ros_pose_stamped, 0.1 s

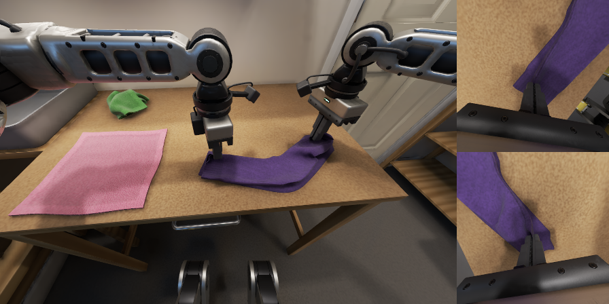R 442 -244 147, 0 0 -100, 97 25 0, 2. L 375 28 146, 0 0 -100, -97 -25 0, 2. Base. Head 0 47. Camera 120 0 422, 68 0 -73, 0 -100 0
right_pose: {position: {x: 0.4421, y: -0.2439, z: 0.1465}, orientation: {x: 0.614, y: 0.790, z: 0.000, w: 0.002}}
right_gripper: {position: 0.0024}
left_pose: {position: {x: 0.3746, y: 0.0276, z: 0.1460}, orientation: {x: 0.790, y: -0.612, z: -0.001, w: 0.001}}
left_gripper: {position: 0.0021}
base: {forward: 0.0000, left: 0.0000, turn_left: 0.000}
head: {pan: 0.000, tilt: 0.820}

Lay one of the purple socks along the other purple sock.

right_pose: {position: {x: 0.4597, y: -0.2388, z: 0.1326}, orientation: {x: 0.602, y: 0.799, z: 0.000, w: 0.002}}
right_gripper: {position: 0.0304}
left_pose: {position: {x: 0.3918, y: 0.0325, z: 0.1327}, orientation: {x: 0.799, y: -0.601, z: 0.000, w: 0.001}}
left_gripper: {position: 0.0301}
base: {forward: -0.0001, left: 0.0000, turn_left: 0.000}
